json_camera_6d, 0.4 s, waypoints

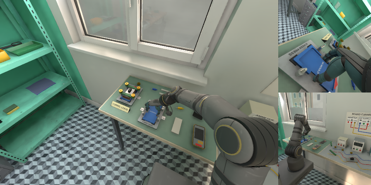R 82 115 684, 0 70 71, -89 -32 31, 58, tips 13 3 105, 18 73 106, 4 75 106. Base. Head 26 45. Camera 593, 0 -70 -71
{"arm": {"position": [0.082, 0.115, 0.684], "rotation": [-0.450, 0.634, -0.629, -0.893, -0.323, 0.313], "gripper": 0.058, "thumb": [0.013, 0.003, 0.105], "index": [0.018, 0.073, 0.106], "middle": [0.004, 0.075, 0.106]}, "base": [0.000, 0.000, 0.000], "head": [0.459, 0.794]}

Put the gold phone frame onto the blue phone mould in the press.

{"arm": {"position": [0.094, 0.079, 0.637], "rotation": [-0.593, 0.573, -0.565, -0.805, -0.425, 0.414], "gripper": 0.073, "thumb": [0.013, -0.003, 0.105], "index": [0.018, 0.082, 0.106], "middle": [0.004, 0.083, 0.105]}, "base": [0.000, 0.000, 0.000], "head": [0.457, 0.794]}
